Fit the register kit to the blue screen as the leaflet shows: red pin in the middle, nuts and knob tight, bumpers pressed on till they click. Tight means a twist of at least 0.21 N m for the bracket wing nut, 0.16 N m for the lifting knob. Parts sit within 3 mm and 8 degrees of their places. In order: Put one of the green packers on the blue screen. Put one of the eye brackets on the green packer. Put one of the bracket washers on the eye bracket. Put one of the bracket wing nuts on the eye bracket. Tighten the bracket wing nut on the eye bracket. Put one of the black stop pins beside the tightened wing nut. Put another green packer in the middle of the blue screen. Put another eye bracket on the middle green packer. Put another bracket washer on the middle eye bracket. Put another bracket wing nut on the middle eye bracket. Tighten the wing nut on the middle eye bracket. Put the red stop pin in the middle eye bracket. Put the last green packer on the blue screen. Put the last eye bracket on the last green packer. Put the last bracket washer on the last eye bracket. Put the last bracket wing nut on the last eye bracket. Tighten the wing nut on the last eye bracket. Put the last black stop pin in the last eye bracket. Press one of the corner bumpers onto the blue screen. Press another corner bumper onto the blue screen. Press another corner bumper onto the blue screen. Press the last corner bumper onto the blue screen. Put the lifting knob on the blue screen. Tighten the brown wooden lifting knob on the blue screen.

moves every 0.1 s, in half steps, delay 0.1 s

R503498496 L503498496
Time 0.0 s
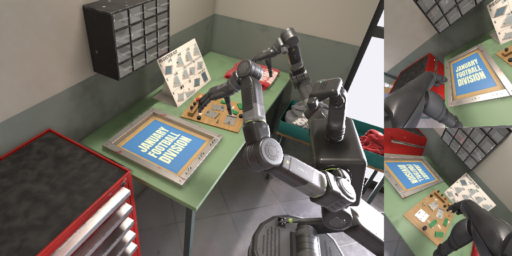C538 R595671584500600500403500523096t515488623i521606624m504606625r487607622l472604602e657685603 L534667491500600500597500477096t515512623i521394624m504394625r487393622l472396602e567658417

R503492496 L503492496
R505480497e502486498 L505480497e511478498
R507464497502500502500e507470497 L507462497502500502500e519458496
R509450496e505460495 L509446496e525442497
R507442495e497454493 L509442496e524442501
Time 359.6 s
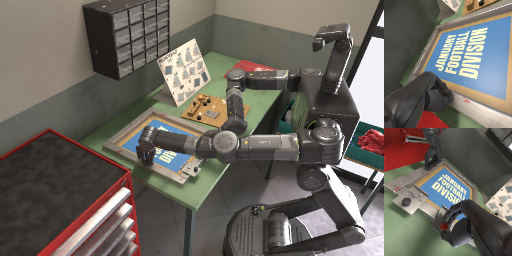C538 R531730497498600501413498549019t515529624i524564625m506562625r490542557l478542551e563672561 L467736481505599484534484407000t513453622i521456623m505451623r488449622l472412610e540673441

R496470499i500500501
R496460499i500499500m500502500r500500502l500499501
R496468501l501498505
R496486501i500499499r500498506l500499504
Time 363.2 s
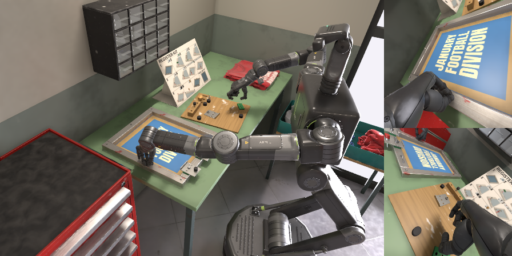C538 R577723603500600500400500490024t517520607i517574608m506543575r490540566l479539560e673655614 L467736481504599484534484407000t513453622i521456623m505451624r488449622l472412610e540673440

R545536574500484500500e525502487
R525546539500490500500e505504497
R509546518e493506503
R500530502
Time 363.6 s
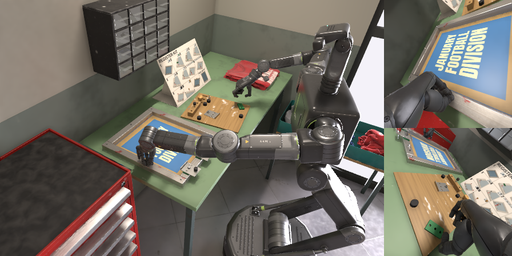C538 R585730617499600500402499481024t516520607i517574608m506543575r490540566l479539560e679655610 L467736481504599484534484407000t513453622i521456623m505451624r488449622l472412610e540673441

hold
hold
R496500497
R496500499
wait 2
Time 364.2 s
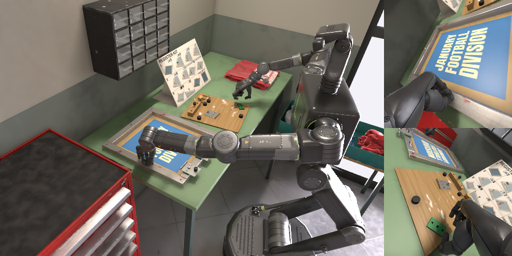C538 R586733617499600500402500481024t516520607i517574608m506543575r490540566l479539560e678655611 L467736481504599484534484407000t513453622i521456623m505451624r488449622l472412610e540673440

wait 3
R495512495500500498500
R496524491500502498500
R498534489500504498500
R498534489500506500500
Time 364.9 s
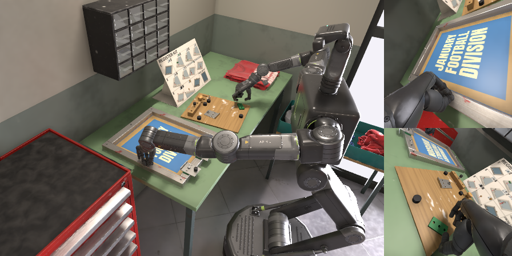C538 R586735616500600500402500482024t516520607i517574608m506543575r490540566l479539560e677655611 L467736481504599484534484407000t513453622i521456623m505451624r488449622l472412610e540673440

R498536491
R497538495
R496534499
R496526499
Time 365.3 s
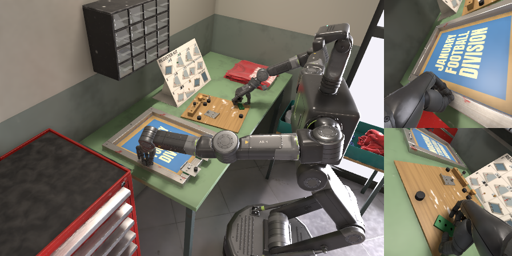C538 R586743615500600500401500484024t516520607i517574608m506543575r490540566l479539560e675655613 L467736481504599484534484407000t513453622i521456623m505451624r488449622l472412610e540673440

R496516499
R496512497
hold
hold
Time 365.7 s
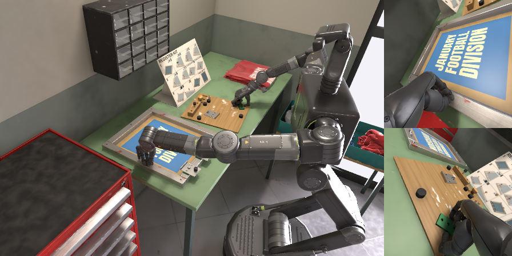C538 R586745615499600500401499484023t516520606i517574607m506543575r490540566l479539560e673655614 L467736481504599484534484407000t513453622i521456623m505451624r488449622l472412610e540673440

hold
R496504497t501505500i500496501
R496500497
Ri500495501
Ri500495500
Rt500502500i501495500
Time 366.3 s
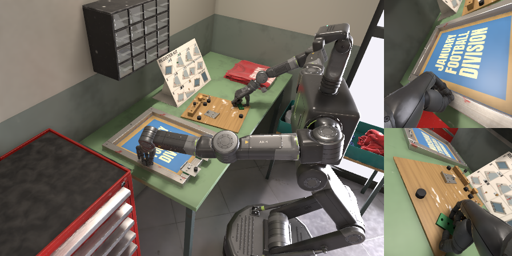C538 R585745615499600500401499484017t517524606i517570608m506543575r490540566l479539560e673655614 L467736481504599484534484407000t513453622i521456623m505451624r488449622l472412610e540673440

Ri501495500
Rt499499500i500499500m500500499l500500499
R498486498t500502499i500497499m500500497r500500498l500500498
R498460498t501506497i501494497r500500497l501500497
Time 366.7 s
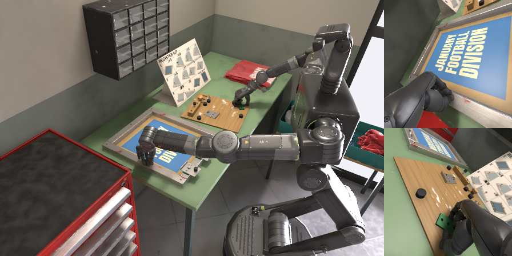C538 R585745615500600500401500484016t517525607i518567608m506543574r490540566l479539560e673655614 L467736481504599484534484407000t513453622i521456623m505451624r488449622l472412610e540673440

R490434488500502500500m500500497e529500485
R479418471500506500500t500508498i501492497m500500497r500500497l501501497e529498485
R466432444500512498500m501500497r500500497e509496496
R453462416500518498500m501500497l500500498e482504509
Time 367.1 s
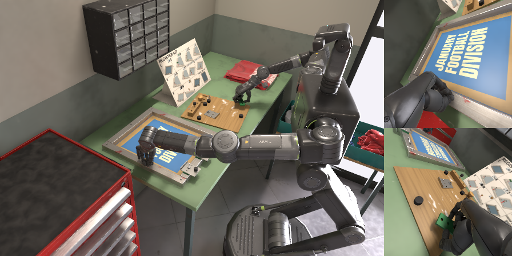C538 R585735613500600500401500485014t518526606i517567607m506543571r490540563l479539557e678655611 L467736481504599484534484407000t513453622i521456623m505451624r488449622l472412610e540673440

R441488393500522498500m500500497r500500497l500500498e451514523
R431498381500526500500t501507497m500500497l500500498e424518532
R430500378500528500500
R426500369500530500500m500500497r500501497l500501498
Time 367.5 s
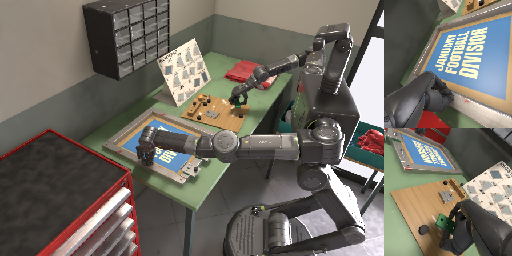C538 R575730595501600501400501498014t517526607i517567608m506543567r490540559l479540554e670656615 L467736481504599484534484407000t513453622i521456623m505451624r488449622l472412610e540673441

R422498365500530502500
R421498360500530502500e286500509
R423500361498532500500m500501499r499501499l500501499e272502480
R423498361500532500500e268508449
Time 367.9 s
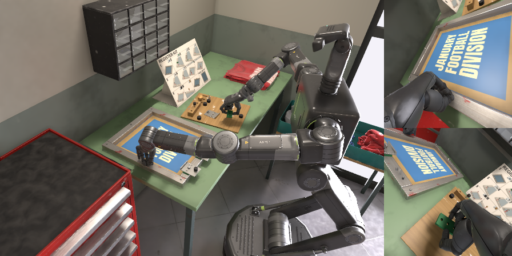C538 R562730570500600500401500517014t518526606i517567608m506543564r491541557l479541552e637657620 L467736481504599484534484407000t513453622i521456623m505451623r488449622l472412610e540673440

R421500360500532500500e279518418
R428502368500528500500m500501499r500502499e312522400
R433500375500526500500e344526390
R445500396500522500500e383518400
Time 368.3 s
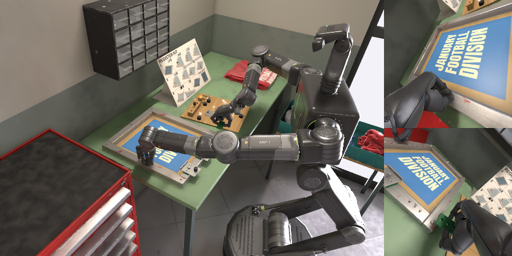C538 R548730544500600500407500537015t518526606i517567608m506545563r490542556l478541551e595660607 L467736481504599484534484407000t513453622i521456623m505451623r488449622l472412610e540673440

R455500418500518500500
R468506447500512500500
R480514468
R489516486
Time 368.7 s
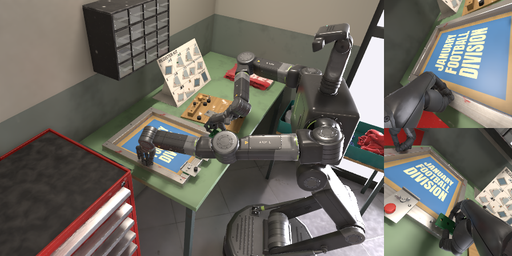C538 R540730527500600500413500548015t518526606i517567608m506545562r490543556l478541551e577663590 L467736481505599484534484407000t513453622i521456623m505451623r488449622l472412610e540673440

hold
hold
hold
hold
hold
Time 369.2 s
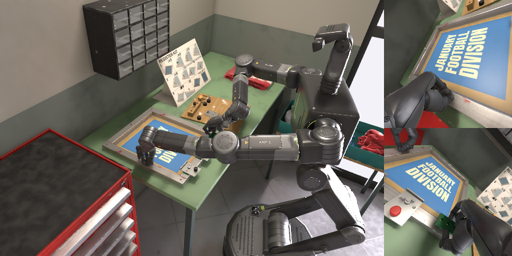C538 R539732526500600500413500549015t518526606i517567608m506545562r490543556l478541551e576665588 L467736481504599484534484407000t513453622i521456623m505451623r488449622l472412610e540673440

R496500499500502498500
hold
hold
R496504501497498504500
R495506503495496505500
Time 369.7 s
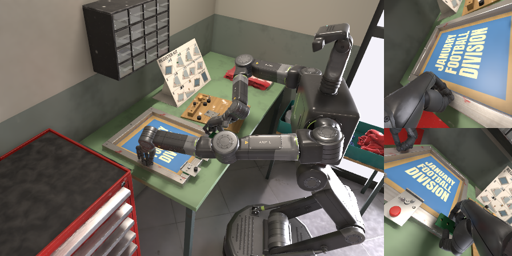C538 R539732526500600500413500550015t518526606i517567608m506545562r490543556l478541551e575665588 L467736481505599484534484407000t513453622i521456623m505451623r488449622l472412610e540673440

R497510504495496505500
R498512502495498503500
R498514502
R496512499
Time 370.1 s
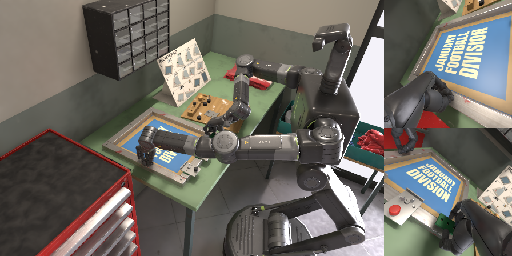C538 R539733526497600497412499548015t518526606i517567608m506545562r490543556l478541551e577666590 L467736481504599484534484407000t513453622i521456623m505451623r488449622l472412610e540673440

R494510499
R494508499
R496506499
hold
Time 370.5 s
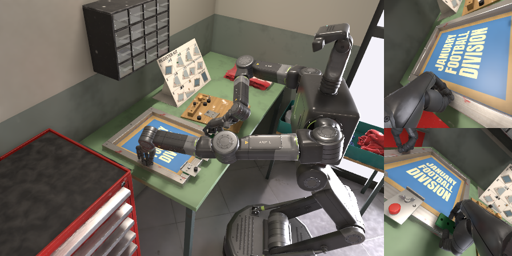C538 R539735526497600497412499548015t518526606i517567608m506545562r490543556l478541551e578667590 L467736481504599484534484407000t513453622i521456623m505451623r488449622l472412610e540673440

hold
hold
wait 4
R496510497
R496520497
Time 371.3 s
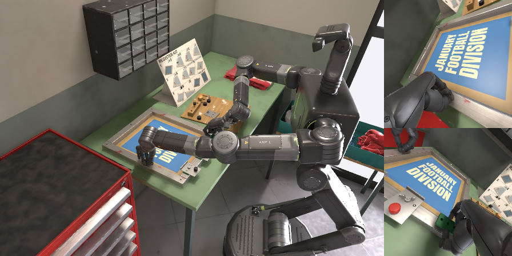C538 R539735526497600497412499548015t518526606i517567608m506545562r490543556l478541551e578667590 L467736481505599484534484407000t513453622i521456623m505451623r488449622l472412610e540673440

R496526499
R496526501
R496520501
R496514499
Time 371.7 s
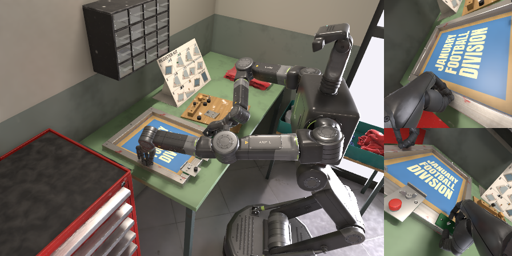C538 R539740526497600497412499548015t518526606i517567608m506545562r490543556l478541551e578670590 L467736481504599484534484407000t513453622i521456623m505451623r488449622l472412610e540673440

hold
hold
Rt499507497
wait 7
Rt499504499i501495499
Rt500501500i500499500
Rt500499500i500501500
Rt500498500i500502500
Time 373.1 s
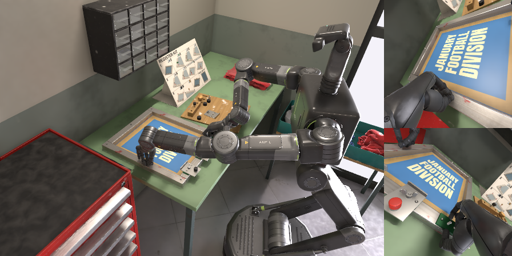C538 R539740526496600497412498548016t518526606i517568608m506545562r490543556l478541551e578671590 L467736481504599484534484407000t513453622i521456623m505451623r488449622l472412610e540673440

Rt500497500i500502500
Rt500496500i500503500
R496504499t499495501i499505500
Rt499495500i499505500
Rt499498500m500499503r500498502l500499501
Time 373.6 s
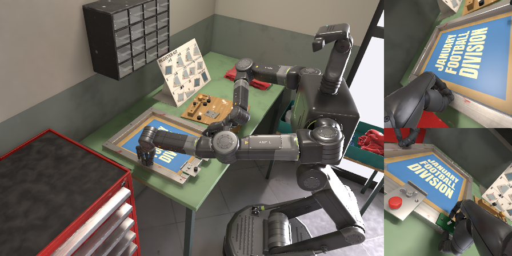C538 R539741526497600497412499548023t518521606i517572607m506545562r490543556l478541551e578671590 L467736481504599484534484407000t513453622i521456623m505451623r488449622l472412610e540673440

Rm500498507r500499504l500499503
R496498499t500501500i500499500m500499508r500498507l501497504
R496494499t500501500m500499507l501499505e498490500
R496488499m500500505r500500504e498486502
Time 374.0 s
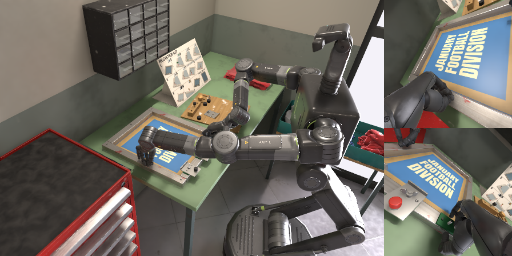C538 R539741526497600497412499548023t517520606i517573607m506543570r490541561l479539555e578671590 L467736481504599484534484407000t513453622i521456623m505451623r488449622l472412610e540673440

R494486499r500500502l500500503
R494480499r500500502
R494468499m500500501l500500502
R496462499r500500502
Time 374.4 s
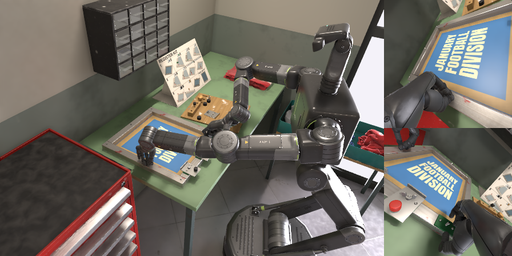C538 R539737526496600497412499548022t517521606i517573607m506543573r490541564l479539558e577668590 L467736481505599484534484407000t513453622i521456623m505451623r488449622l472412610e540673441

R496458501r500499501
R496458499r500499501
R496458499e499472504
R496466499e498474502
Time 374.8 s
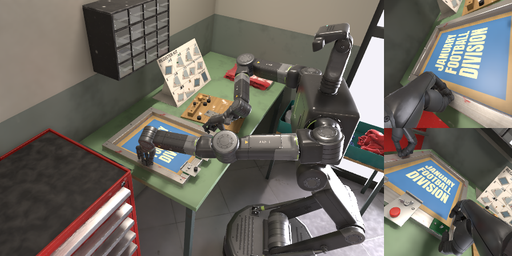C538 R539729526496600497412499548022t517521606i517573607m506543574r490540566l478539559e578665591 L467736481504599484534484407000t513453622i521456623m505451623r488449622l472412610e540673441

R494480499
R494494499
hold
hold
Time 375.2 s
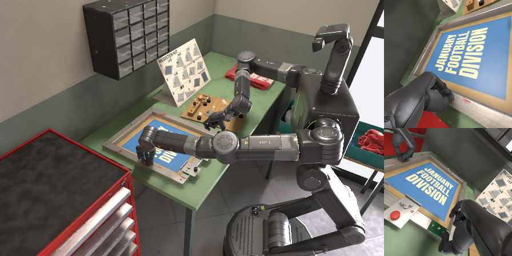C538 R539725526496600497412499548022t517521606i517573607m506543574r490540566l478539559e577661591 L467736481504599484534484407000t513453622i521456623m505451623r488449622l472412610e540673440

Rt500500501i500501502m500500501
Rt501496508i500507510m499501510
Rt501486516i501519517m498512532
Rt499474516i503527514m499540547
Rt499472509i505521507m500553540
Ri506510501m502546518
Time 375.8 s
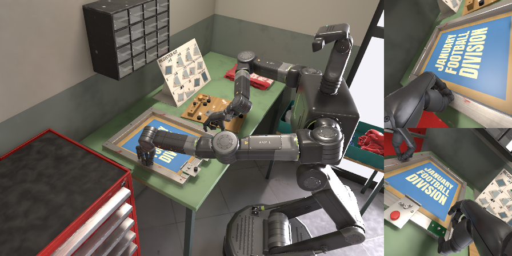C538 R539725526497600497412499548051t518507622i517592624m505554607r490540566l478539559e577661591 L467736481504599484534484407000t513453622i521456623m505451623r488449622l472412610e540673440

Rt499491499i505505499m502529503
Rm501514499
Rt499499500
hold
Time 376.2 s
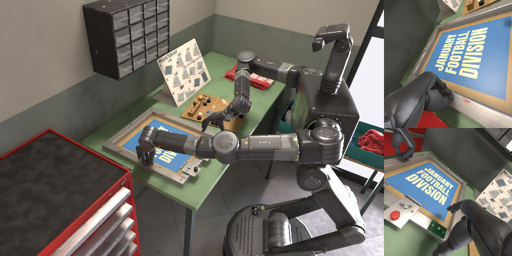C538 R539725526497600497412499548096t516488623i523602626m506604626r490540566l478539559e577661591 L467736481504599484534484407000t513453622i521456623m505451623r488449622l472412610e540673440

R496494499 L504526491
R496482499 L504504491
R496476499 L504492491
L505490493
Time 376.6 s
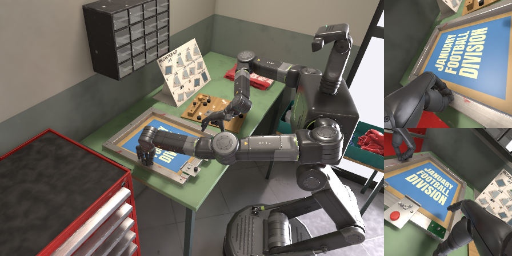C538 R539724526497600497412499548096t515488623i524602625m506606625r490540566l478539559e578661591 L467736481505599484534483407000t513453622i521455623m505451624r488449622l472412610e540673438

R502492498
hold
L504496499
hold
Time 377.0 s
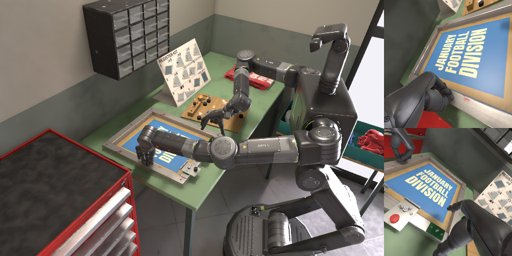C538 R538722526497600497412499548096t515488623i524602625m506606625r490540566l478539559e578659592 L467735480506598484534483407000t513452621i521455623m505449625r488449622l472412610e540674435

hold
hold
hold
R504498499
R506496499 L503500496
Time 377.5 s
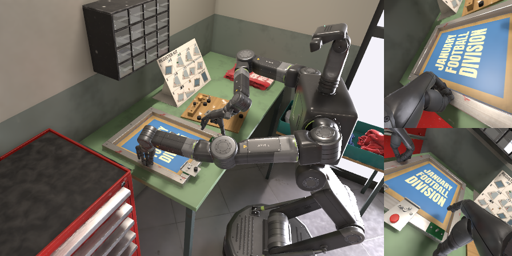C538 R538722526497600497412499548096t515488623i524602625m506606625r490540566l478539559e578659592 L467735480506598484534483407000t513452621i521455623m505449625r488449622l472412610e540674435

R506496499
R504498499
hold
hold
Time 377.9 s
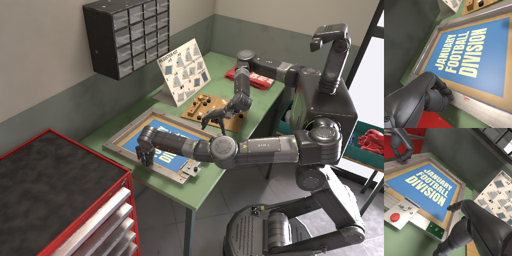C538 R539722526497600497412499548096t515488623i524602625m506606625r490540566l478539559e578659592 L467735480506598484534483407000t513452621i521455623m505449625r488449622l472412610e540674435

L504478499
L504454499
L502422498
L505408495500498500500
L513404484502488500500
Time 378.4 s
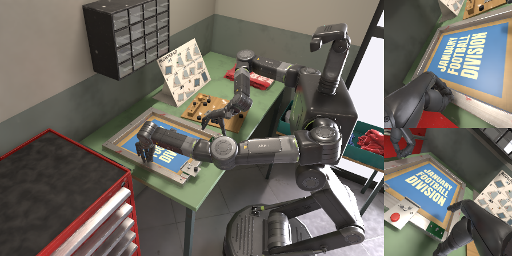C538 R539722526497600497412499548096t515488623i524602625m506606625r490540566l478539559e578659592 L467728480506598484534483407000t513452621i521455623m505449625r488449622l472412610e539672432

L528414471504478501500
L537418458506470501500
L544410452506464501500e517478391
L549398448506458503500e520466396
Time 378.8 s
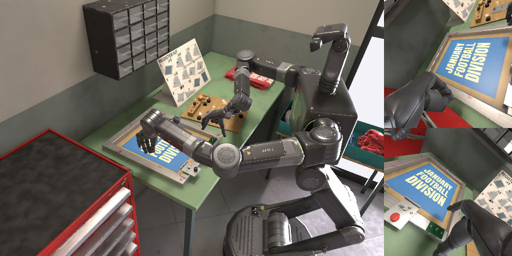C538 R539722526497600497412499548096t515488623i524602625m506606625r490540566l478539559e578659592 L471711475507599486545485412000t513452621i521455623m505449625r488449622l472412610e540668416

L553388445506456503500e525460401
L553388445507456503500e527462416
L551386445506456503500e528458428
L551388447505456505500
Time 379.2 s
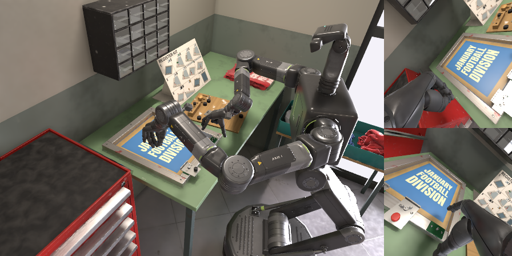C538 R539722526497600497412499548096t515488623i524602625m506606625r490540566l478539559e578660592 L480691465507599492568490427000t513452621i521455623m505449625r488449622l472412610e544661397

L551386447505454505500
L553386445505454505500
L553388447503456505500
L553386445503456505500
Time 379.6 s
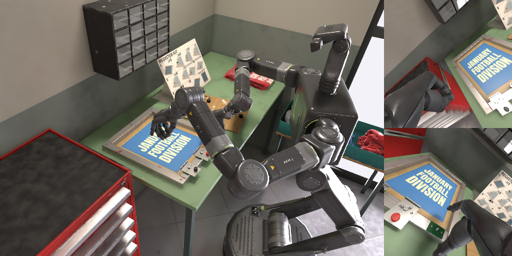C538 R539722526497600497412499548096t515488623i524602625m506606625r490540566l478539559e578660592 L489671455504600498587495450000t513452621i521455623m505449625r488449622l472412610e550653385

L551388447501456504500
L548394450501460506500e517446485
L532430470499474504500e511462494
L514468489e507478497
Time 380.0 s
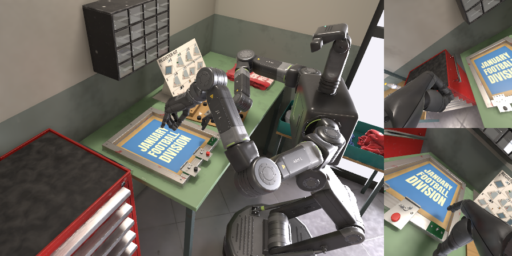C538 R539722526497600497412499548096t515488623i524602625m506606625r490540566l478539559e578659592 L499650444500600500597500477000t513452621i521455623m505449625r488449622l472412610e554644380

Le500496502
hold
hold
hold
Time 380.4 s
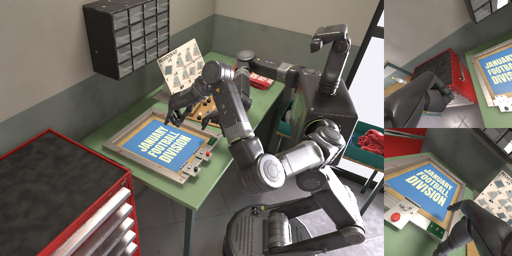C538 R539722526497600497412499548096t515488623i524602625m506606625r490540566l478539559e578660592 L500646443500600500598500482000t513452621i521455623m505449625r488449622l472412610e555642380

hold
hold
R504498503 L502498502
hold
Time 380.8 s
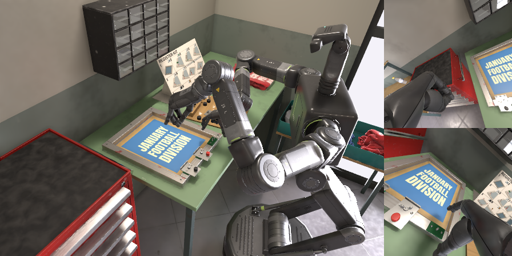C538 R539722526497600497412499548096t515488623i524602625m506606625r490540566l478539559e578660592 L500646443500600500598500482000t513452621i521455623m505449625r488449622l472412610e555642380

hold
hold
B500500502
B500499513
